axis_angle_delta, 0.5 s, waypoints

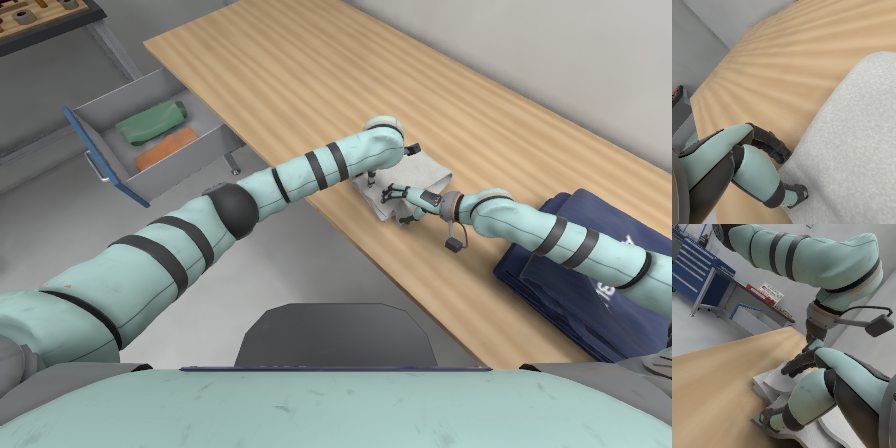R 406 -145 824, 8 42 -90, 66 66 36, 56, tips 13 13 104, 17 78 105, 3 85 105. L 510 -76 818, -15 -14 -98, -87 -45 19, 39, tips 13 -13 104, 17 -65 105, 4 -65 105. Base. Head 0 57. Camera 125 -2 1345, 43 0 -90, 0 -100 0

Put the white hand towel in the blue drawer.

right position: 1.0 -1.9 4.2; rotation: -0.96 0.25 0.16 2.8; gripper: 4.3; thumb: 0.0 -0.2 0.0; index: 0.1 -0.9 0.0; middle: 0.0 -1.7 0.0
left position: 0.0 0.0 -0.1; rotation: 0.71 -0.67 -0.21 0.2; gripper: 3.8; thumb: 0.0 -0.1 0.0; index: 0.0 0.0 0.0; middle: 0.0 0.0 0.0
base: 0.0 0.0 0.0
